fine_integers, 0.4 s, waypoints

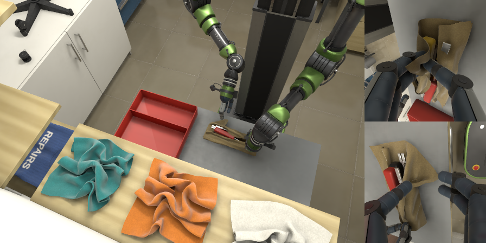R 306 -112 62, 36 6 -93, -93 9 -35, 38, tips 0 -28 146, 12 27 147, -12 27 147. L 397 33 65, -45 -18 -87, 89 -9 -44, 0, tips 0 5 147, 12 -5 147, -12 -4 148. Base. Camera 951 33 1183, -42 -24 -88, -38 92 -8
30592,-11204,6193,-19129,20673,-2902,3814,0,-2829,14582,1152,2715,14654,-1151,2677,14668,39693,3277,6500,-20781,-19820,6973,0,0,497,14688,1151,-521,14696,-1152,-405,14837,0,0,0

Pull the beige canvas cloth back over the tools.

31300,-10290,6606,-14579,26337,-2153,4377,0,-3087,14575,1152,2999,14647,-1152,2987,14662,39700,3307,6494,-20785,-19816,6996,0,0,-726,14117,1151,271,14324,-1151,699,14357,1,2,0
